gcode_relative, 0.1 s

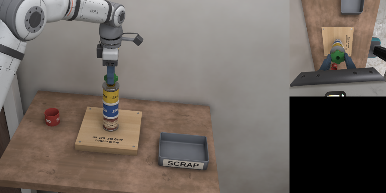R 601 -267 1031, 0 0 -100, -100 -8 0, 42. Camera -427 -406 1695, 81 2 -58, 6 -100 6

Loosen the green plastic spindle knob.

G91 G1 X0.0 Y0.0 Z-0.4 A0.1 B0.2 C11.8 S33.2
